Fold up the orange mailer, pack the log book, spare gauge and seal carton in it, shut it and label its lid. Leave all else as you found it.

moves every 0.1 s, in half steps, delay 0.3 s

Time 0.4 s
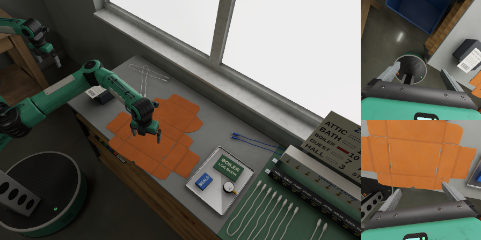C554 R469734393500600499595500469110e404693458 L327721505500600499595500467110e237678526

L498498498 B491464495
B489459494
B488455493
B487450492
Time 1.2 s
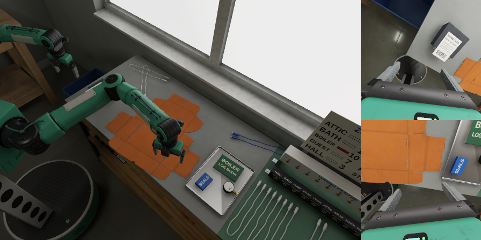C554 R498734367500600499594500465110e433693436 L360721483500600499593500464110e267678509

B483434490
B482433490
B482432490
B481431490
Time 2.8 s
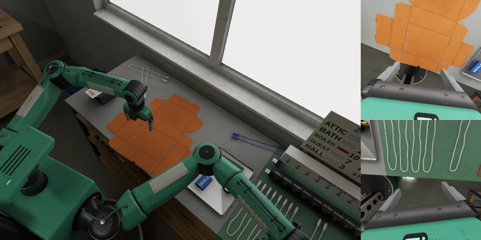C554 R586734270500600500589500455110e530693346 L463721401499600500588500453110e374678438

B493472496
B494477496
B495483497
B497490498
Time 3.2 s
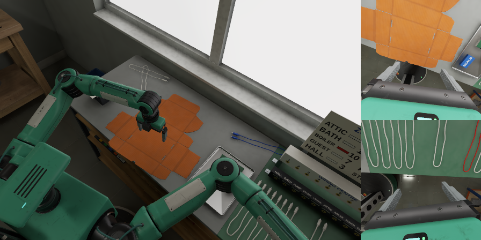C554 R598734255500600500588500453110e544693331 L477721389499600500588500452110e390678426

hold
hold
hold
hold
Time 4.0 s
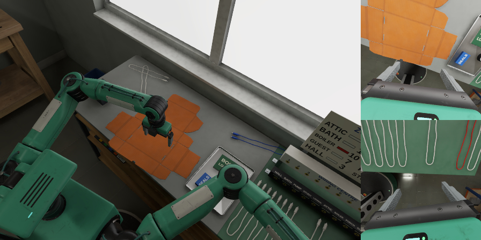C554 R603734249500600499588500452110e550693324 L483721384499600500587500451110e397678420

R496454514487496492460
R496414530473492487460
R497406542467490486460
R501418542467490486462
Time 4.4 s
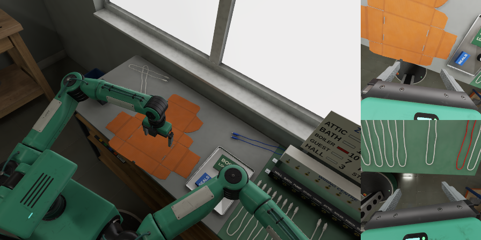C554 R603733249501600498588499453110e550693324 L483721384499600500587500451110e398678420

R503426543467490486500
R503426543467488488500
R503426545467488488500
R503428545465490488500
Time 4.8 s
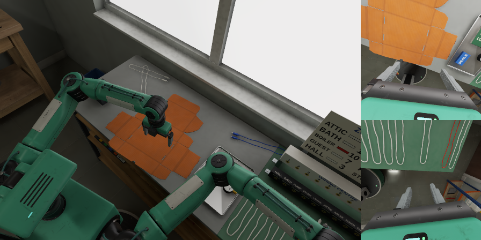C554 R603714258513596475590478462049e542694336 L483721384499600500587500451110e398678420

R503428545465490488500
R505428545467488486500
R503426543467488486500
R503424543467490486500
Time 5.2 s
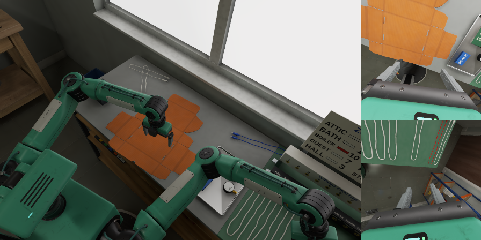C554 R604698268524584452590462478049e534700346 L483721384499600500587500451110e398678420

R505424545467490486500e478520519
R503424547467490486500e478518518
R502424549467488486500
R502424549468488484500
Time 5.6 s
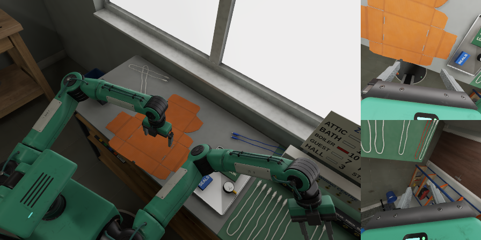C554 R606682279537567436586449497049e528705351 L483721384499600500587500451110e398678420

R502426549468490484500
R500428550467490486500
R498434550467490486500
R496438550467490486500
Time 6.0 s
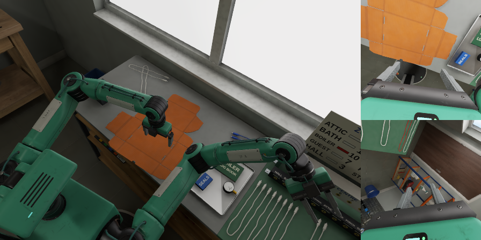C554 R607665290550544425579442518049e524709355 L483721384499600500587500451110e398678420

R496446548467490486500
R494452548465490486500
R493460545466492484500
R491466545468492484500
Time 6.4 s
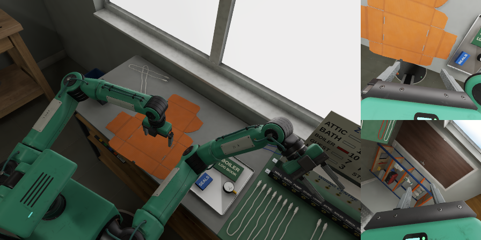C554 R607651302559519422571441539049e522714356 L483721384499600500587500451110e398678420

R489474543467492486500
R485482543466492484500
R485488545466492484500
R485494543467492486500
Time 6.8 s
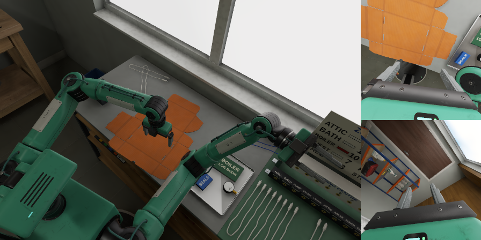C554 R606643312565492424561446558049e520724355 L483721384499600500587500451110e398678420

R483498542467490486500
R481504544467490486500e488566478
R481510542467490486500
R481512542465488486500
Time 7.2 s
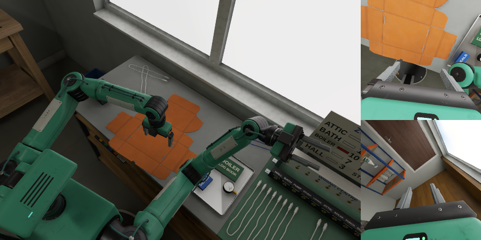C554 R603642322567466434551457574049e519737352 L483721384499600500587500451110e398678420

R481514542465488486500
R481514542467490488500
R483516544467490488500
R500500502500500500500
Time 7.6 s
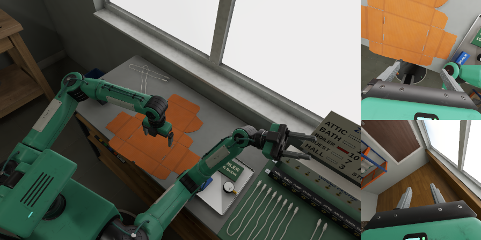C554 R600645332568444452540473588049e517752346 L483721384499600500587500451110e398678420

hold
hold
R502500498
hold
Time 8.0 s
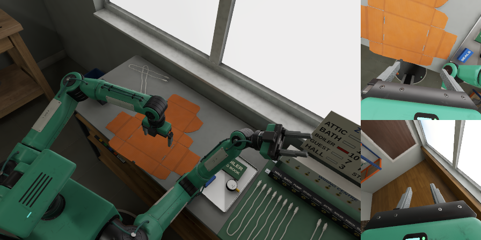C554 R598644334567441455539476589049e516756344 L482721384500600500587500451110e398678420

R500496498 L500494498
R498484498e500486498 L500484498e500488500
R498466498e500468498 L498468498e500470500
R495452495e502456500 L496452498e500460500
R494444497e504452502 L494446499e502458498
R496450500e502454502 L496452500e502460500
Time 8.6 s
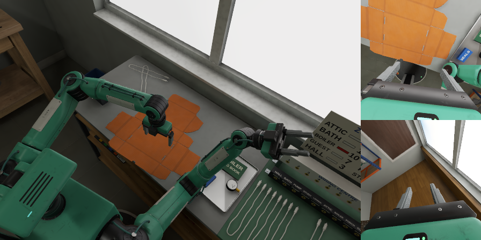C554 R599642334567441455539476589049e516755344 L483719384499600500587500451110e398676420

R496456500e500460498 L498456500e502462500
R496460500e500462496 L498460500e502462500
R496462498e500464496 L498462498e502464500
R496470498e499472494 L496472498e502470502
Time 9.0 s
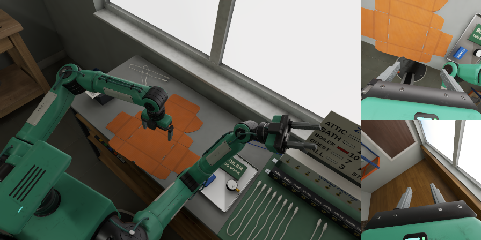C554 R599631334567441455539476589049e517744345 L483708384499600500587500451110e398667420

Le502486502
R496496500
hold
L498496500
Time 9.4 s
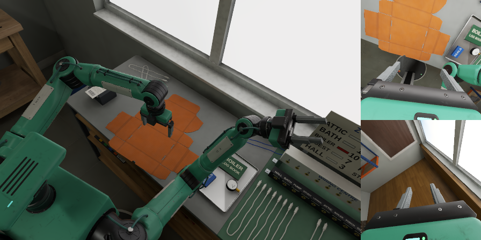C554 R599625334567441455539476589049e516736344 L483701383499600500587500451110e398658420

hold
L493500505500500500460
L479512540500502498460
L465524574498502498460
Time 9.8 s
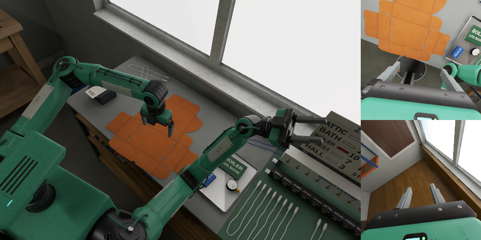C554 R599625334567441455539476589049e516736344 L483701384499600500587500451110e398658420

L455530591498502498469
L455532593498504498500
L457530590500504498500e439528525
L457530590500502498500e439524521
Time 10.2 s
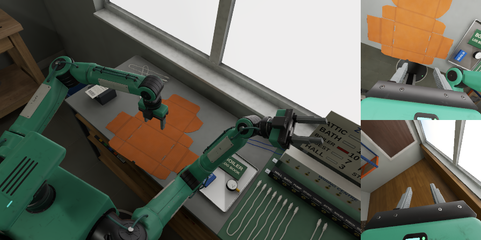C554 R599625334567441455539476589049e516736344 L478705395500600499587499450061e392661424

L457530590500502498500e446526518
L457532590500504498500e446530516
L459530590498504498500e450528512
L459530592498502498500
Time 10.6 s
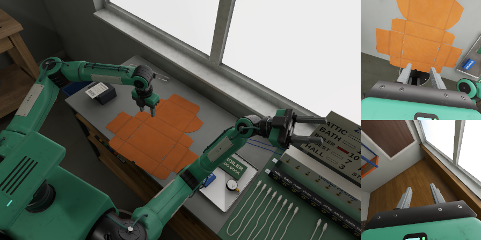C554 R599625334567441455539476589049e516736344 L469712415502600498585497448050e377667430

L459530590500502498500
L457530590500502496500
L457530590500502496500
L460528582500504498500
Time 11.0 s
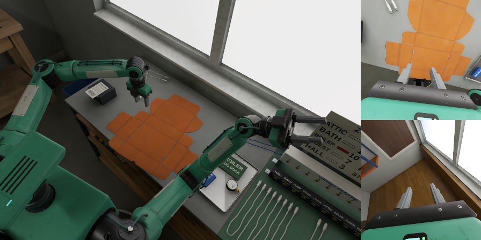C554 R599625334567441455539476589049e516736344 L460720436504600496584495446050e366673433

L476516550
hold
hold
L500498496
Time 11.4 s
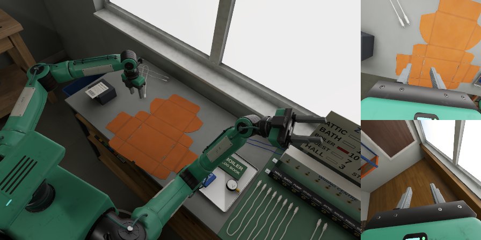C554 R598625334567441455539476589049e516736344 L451727455506600496583493444050e358679434

hold
hold
L498496498
L498496496e502492498
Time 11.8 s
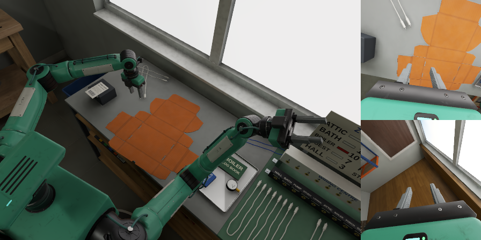C554 R599625334567441455539476589049e516736344 L451727455506600496583493444050e358679434

Le502492498
hold
hold
hold
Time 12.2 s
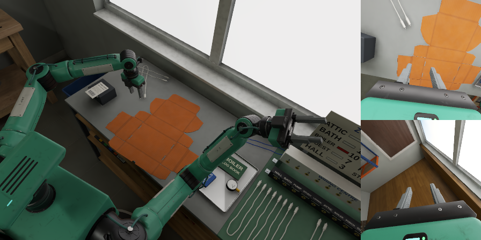C554 R599625334567441455539476589049e516736344 L451727455506600496583493444050e358678434

hold
R498498498502498498500
R498496496508494497500
R498494496513490495500e507494495
R498490496517484494500
R501490494521480492500e513494493
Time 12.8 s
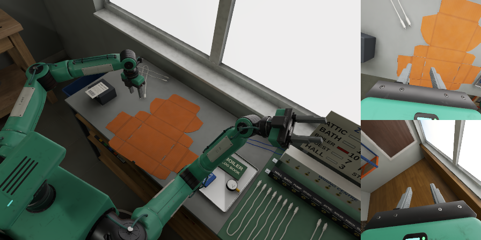C554 R599625334567441455538475589049e517736344 L451727455506600496583493444050e358678434

R501490494527478491500e519494490
R502486496531474490500e519490492
R502484498536468488500e519486494
R502484500540464487500e519486494
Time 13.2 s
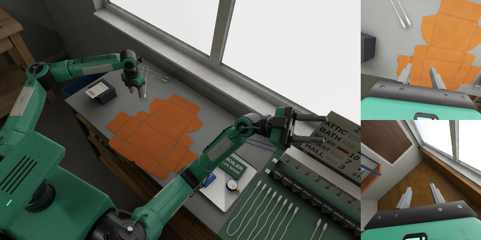C554 R599623333570444455527462589049e518735344 L451727455506600496583493444050e358678434

R504482504544462487500e521484492
R503482510548458488500e523482493
R504482515550454488500e523482491
R504480521552450488500e525480489
